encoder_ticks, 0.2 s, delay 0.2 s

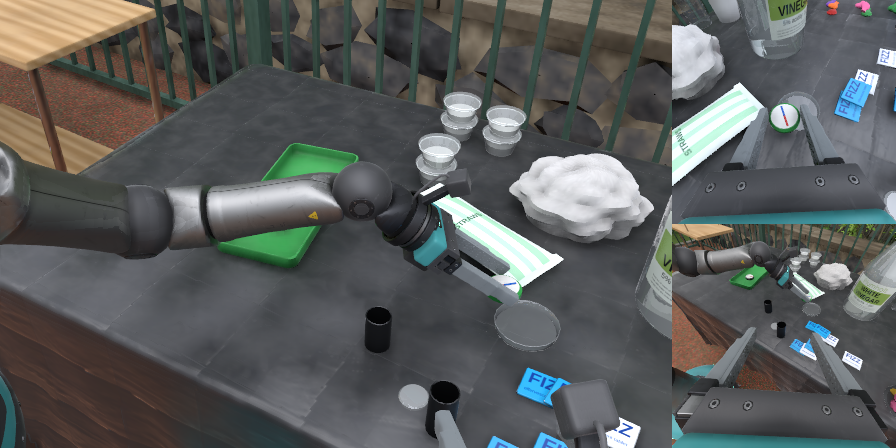R joints 42 34 -18 102 -86 84 -36, 444 -56 224, 15 85 -50, 98 -19 -3, 80. L joints 29 38 -21 87 -138 50 3, 599 258 60, 78 -18 -60, -22 -98 1, 47. Torso joints 124. Camera 260 -326 647, 16 77 -61, 98 -20 0
2527,2434,1847,3212,1066,3005,1641,80,2382,2480,1808,3042,476,2617,2087,47,124

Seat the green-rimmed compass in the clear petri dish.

2527,2434,1848,3212,1066,3005,1641,80,2429,2419,1776,2977,439,2601,2082,39,124
